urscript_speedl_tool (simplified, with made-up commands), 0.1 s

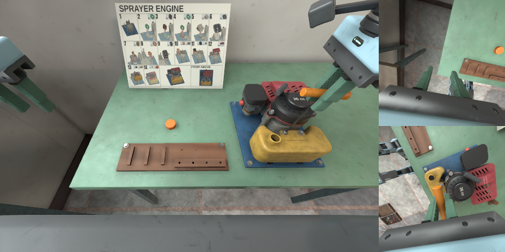R 252 194 200, 0 100 0, 13 0 99, 15. L -320 209 202, 0 100 0, 100 0 0, 44. Base. Head 0 54. Camera 397, 0 81 58, 100 0 0

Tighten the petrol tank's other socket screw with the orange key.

right: speedl(in_tool([0.000, 0.000, 0.000, 0.01, 0.00, 2.13]), a=5)
right: rq_move(255)
left: speedl(in_tool([0.000, 0.000, 0.000, 0.00, 0.00, 0.00]), a=5)
left: rq_move(153)
set_base([0.000, 0.000, 0.00])
set_head([0.00, 0.00])
